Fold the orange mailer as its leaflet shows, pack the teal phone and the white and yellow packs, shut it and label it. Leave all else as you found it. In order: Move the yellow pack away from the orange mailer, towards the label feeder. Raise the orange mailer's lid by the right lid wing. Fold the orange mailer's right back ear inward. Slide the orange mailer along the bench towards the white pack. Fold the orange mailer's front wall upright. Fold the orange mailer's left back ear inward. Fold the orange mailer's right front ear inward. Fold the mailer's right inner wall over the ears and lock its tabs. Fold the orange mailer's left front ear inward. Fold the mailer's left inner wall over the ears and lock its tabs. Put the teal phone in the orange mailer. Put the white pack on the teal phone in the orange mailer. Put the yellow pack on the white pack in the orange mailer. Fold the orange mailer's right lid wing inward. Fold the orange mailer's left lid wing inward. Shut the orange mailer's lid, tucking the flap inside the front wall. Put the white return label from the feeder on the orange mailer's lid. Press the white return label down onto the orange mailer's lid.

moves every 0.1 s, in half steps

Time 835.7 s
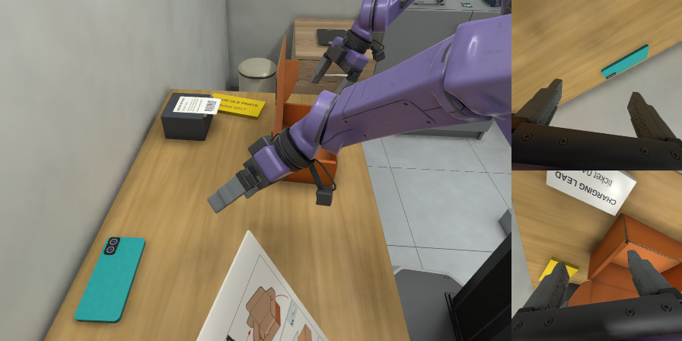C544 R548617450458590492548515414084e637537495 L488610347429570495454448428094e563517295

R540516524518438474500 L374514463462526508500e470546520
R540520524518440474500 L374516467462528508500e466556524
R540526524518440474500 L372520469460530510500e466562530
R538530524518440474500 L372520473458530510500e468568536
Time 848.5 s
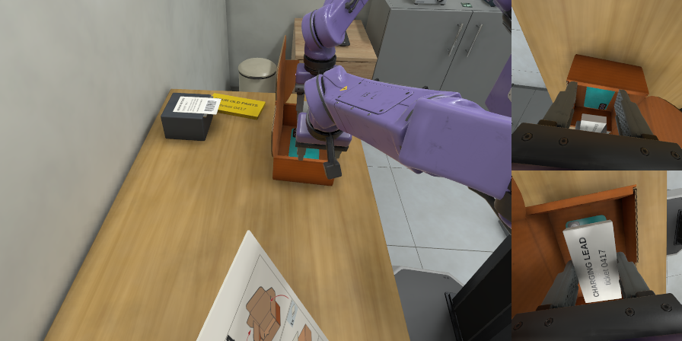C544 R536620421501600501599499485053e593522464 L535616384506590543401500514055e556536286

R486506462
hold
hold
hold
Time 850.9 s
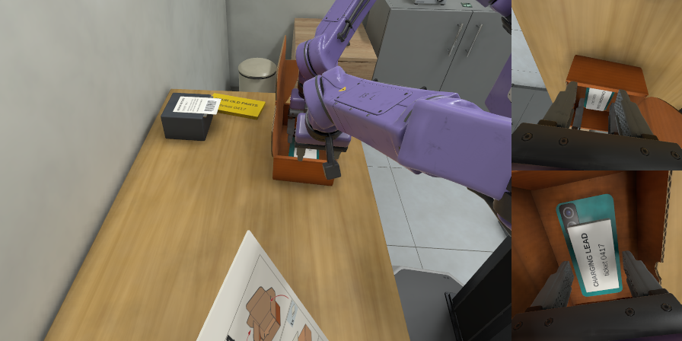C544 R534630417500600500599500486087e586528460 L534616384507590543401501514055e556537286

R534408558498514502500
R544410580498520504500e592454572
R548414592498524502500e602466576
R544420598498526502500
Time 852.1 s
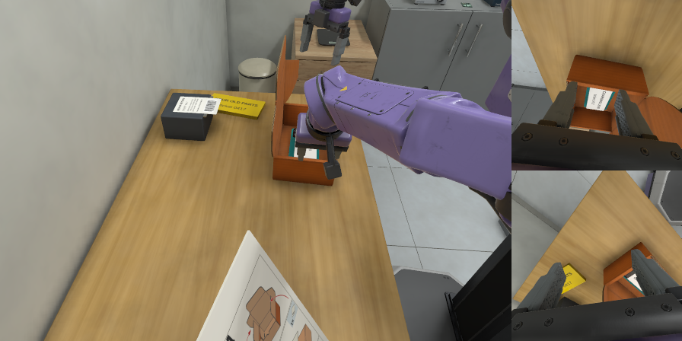C544 R544602473488599496570505429094e630523488 L535616384506590543401500514055e556537286

R422550598496560508500e442514492
R406560576496560508500e418516482
R396564554496560510500
R388566530496560510500
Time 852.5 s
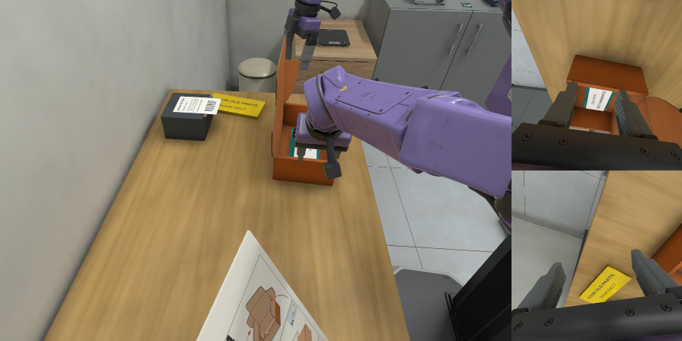C544 R527613486483599498539505408094e617526486 L535616384506590543401500514055e556537286

R382564511496560512500
R378560489496558512500
R378556471496556512500
R382548451496552510500
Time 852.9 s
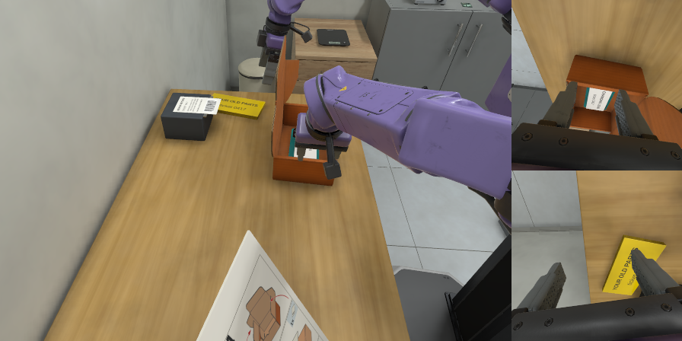C544 R506623484478598502504503400094e596533475 L535616384506590543401500514055e556537286

R386542437496552510500
R394534422496550510500
R404528418498546510500
R436516438498530508500
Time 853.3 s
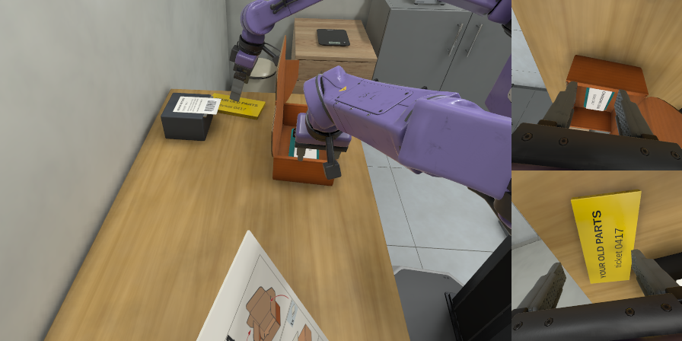C544 R488629471475597507475501403094e580543459 L535616384506590543401500514055e556537286

R468508466
hold
hold
hold
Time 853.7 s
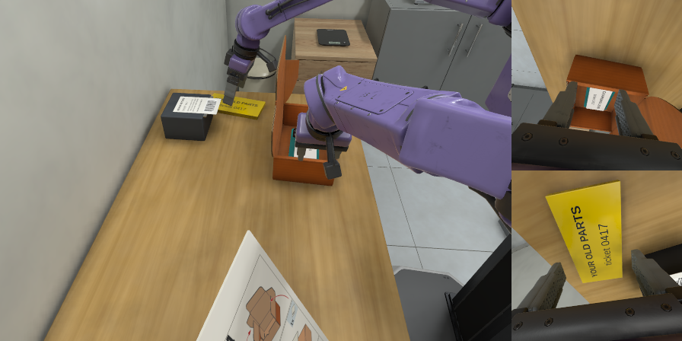C544 R486629469474596508471500404094e578546455 L535616384506590543401500514055e556537286

R502524500500502500500
R504546500
R504554500
R500542502
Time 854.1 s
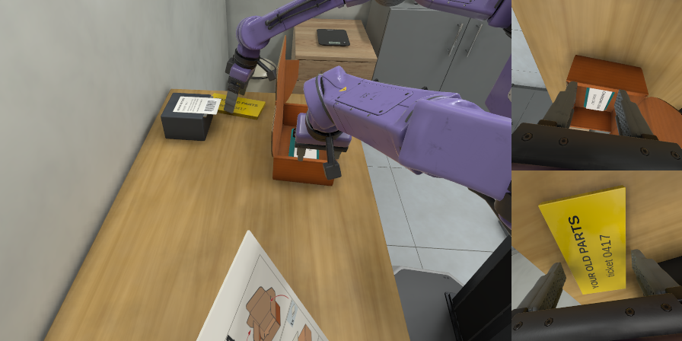C544 R486637469474596508470500404094e577550454 L535616384506590543401500514055e556537286

R500526500
R500516498500500500483
hold
R500504500
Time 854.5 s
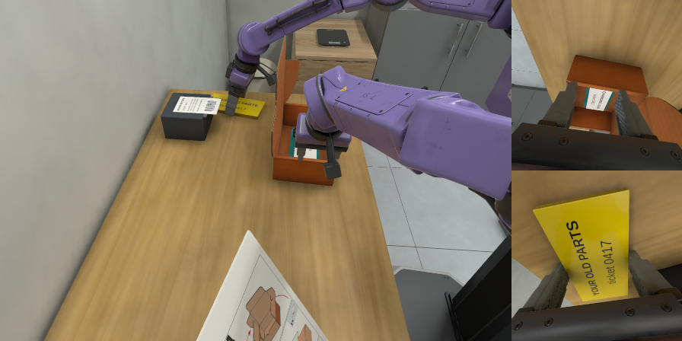C544 R486639469474596508470500404084e576553454 L535616384506590543401500514055e556537286

hold
R500500500
R502484504e506488510
R506464510500498500490e512472520
R532452532500484500500
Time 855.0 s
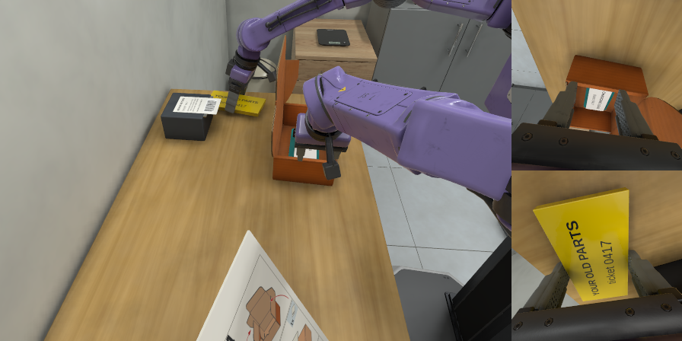C544 R486636470474596508471500404083e577551455 L534616384507590543401501514055e556537286

R564450554500466500500
R588456568500452500500
R598458568500446500500
R602462564500442498500
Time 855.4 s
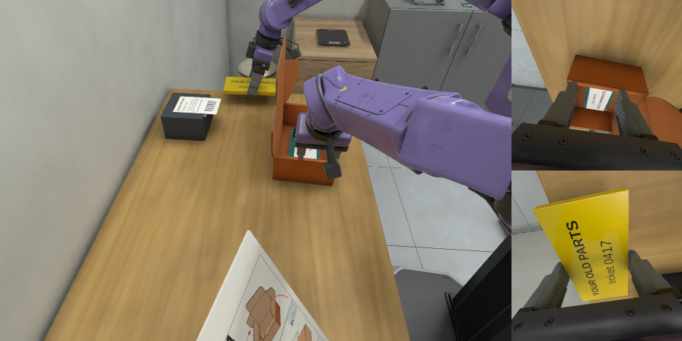C544 R502628481472596501500500400083e589538470 L535616384507590543401500514055e556537286

R604462558498440498500
R608462548498436498500e614494585
R614464539500432498500
R620464521500428498500
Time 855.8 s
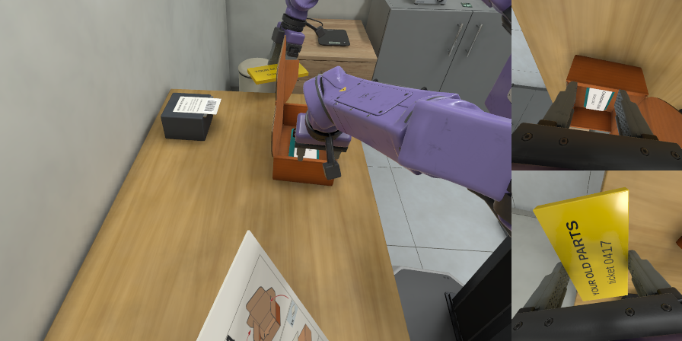C544 R521621490474596490539500408083e609535486 L535616384507590543401501514055e556537286

R620464503500428498500
R618464475500428498500
R614464453500432498500e614542537
R602464432500436498500
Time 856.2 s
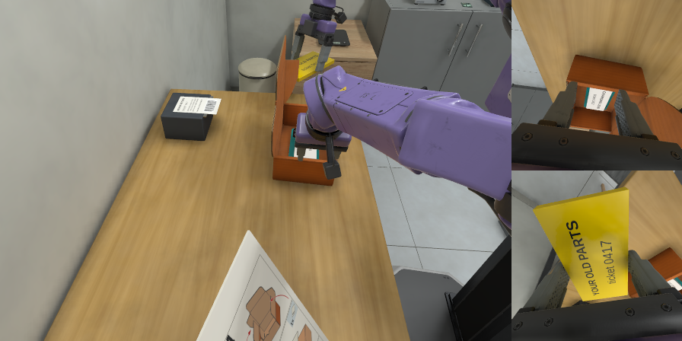C544 R542615485481596480574501433083e631539495 L535616384507590543401501514055e556537286

R590466416498442498500
R572472400498448498500
R558478388500454498500e522528504
R537482380500462498500e498500500
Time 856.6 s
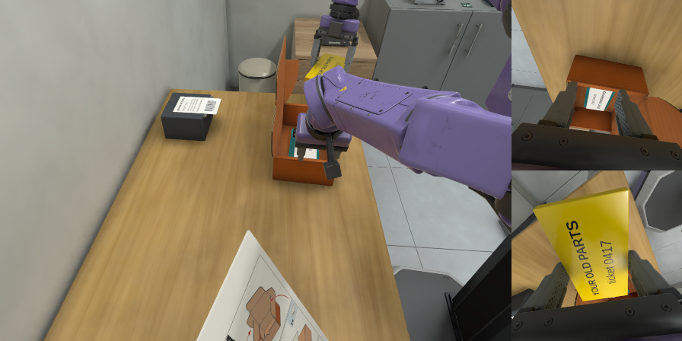C544 R554610467488596475591501459083e642548497 L535616384507590543401500514055e556537286

R521488376500466498500e472466494
R501496376498472498500e440436484
R483506376498476498500e414416470
R465514380498480500500
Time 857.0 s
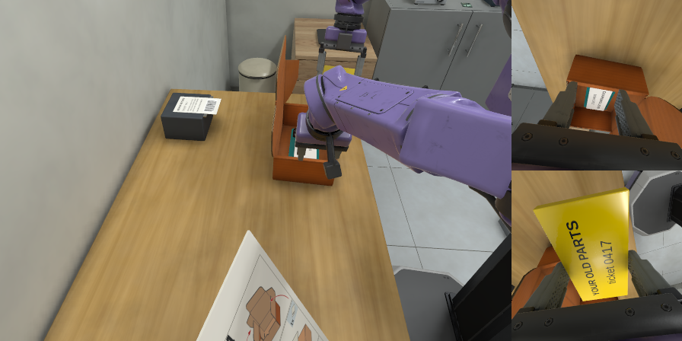C544 R554609445494596474597500475083e634538495 L535616384506590543401500514055e556536286

R453522384498484500500
R442528392498486500500
R432534398498490500500
R424538404498492502500
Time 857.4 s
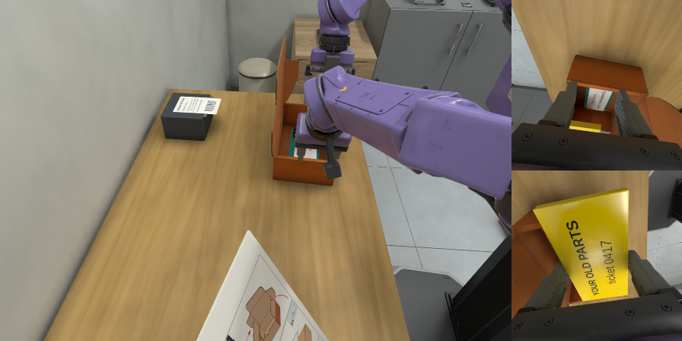C544 R543614426497596473599499484083e612528484 L535616384506590543401500514055e556537286

R424540414498494502500e396510434
R446528440e432514454
Re468510478
hold
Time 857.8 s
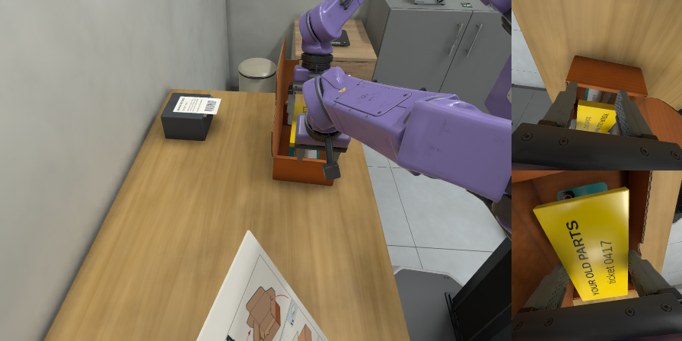C544 R534619417497596473599500486083e598529475 L534616384507590543401501514055e556537286

hold
hold
R498530498
R496558498
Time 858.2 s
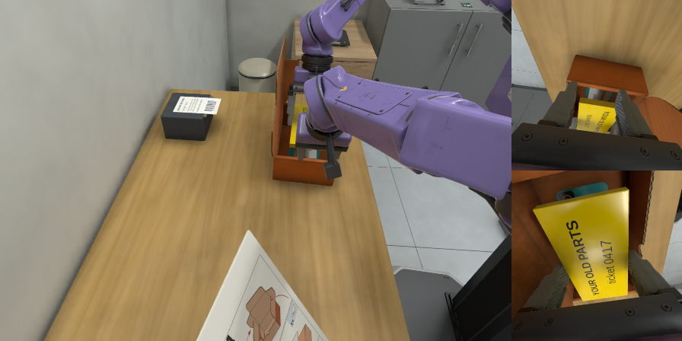C544 R534621416496596472599500486083e598530475 L535616384506590543401500514055e556537286

R498568498
R500556500
R500536502
R502522500500500502511
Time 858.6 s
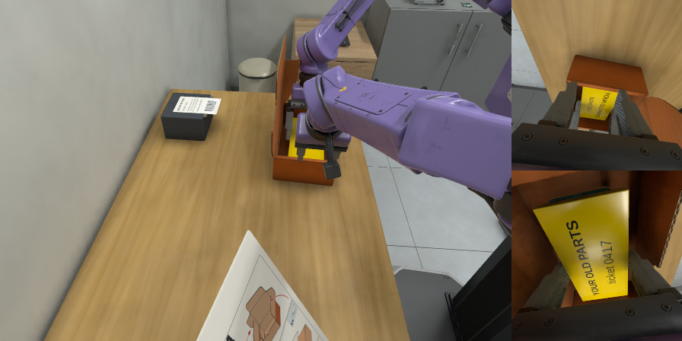C544 R534631417496596472599500486085e594534474 L535616384506590543401500514055e556537286

R500510500
hold
hold
R502494500
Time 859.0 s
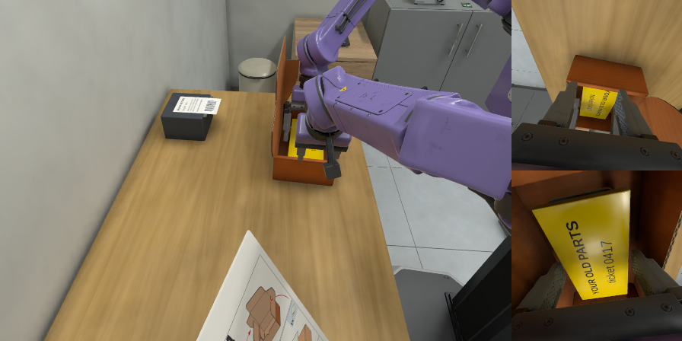C544 R534632417496596472599500486094e594535474 L535616384506590543401500514055e556537286

R502466500e510490506
R504434502500500500461e524476512
R514406512496500500500e548472530
R528394528490500500500 L502502500
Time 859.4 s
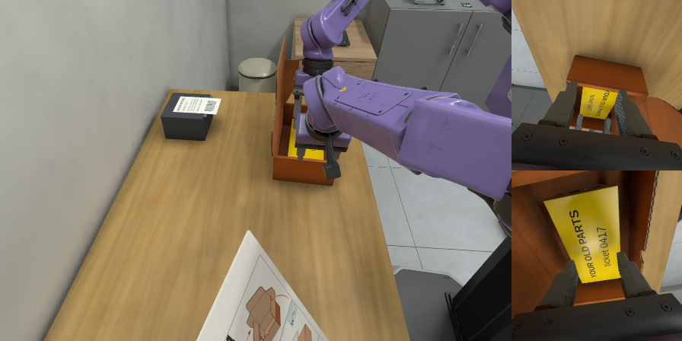C544 R536620418496596471599500486055e598531476 L534616384507590543401501514055e556537286

R534390544484500500500 L504514504
R530392556480500500500 L506530508
R518400568478500500500 L504538510
R504408578478500500500 L502536508
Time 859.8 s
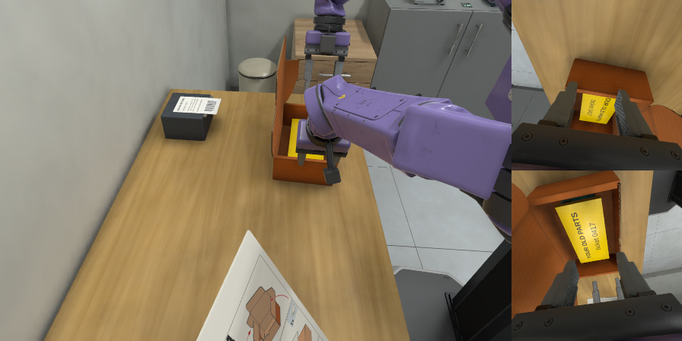C544 R540601428494591460599500485055e614530486 L535621385507590543401501514055e555538287

R490420588476500502500 L500528506
R476432596474498502500 L500522504
R462450602474498502500 L500514504
R450468604472500502500
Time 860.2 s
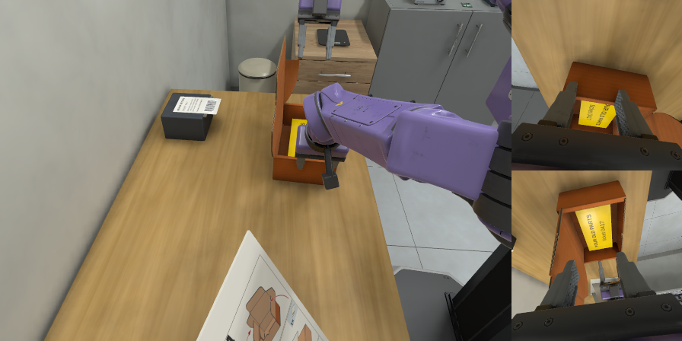C544 R536589445493584446599499486055e622534491 L535624386506590543401500514055e554540289

R438492600470500502500 L500506500500500500500
R428514590468500502500
R422542568466500502500
R422566542466502504500
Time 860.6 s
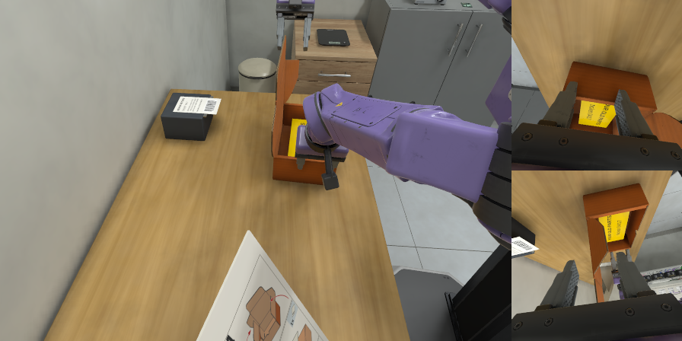C544 R524592460493571430599497487055e612539488 L535624386507590544401500514055e554540289

R430586506468502504500
R444592480472502504500
R466568476482502502500
R484536486
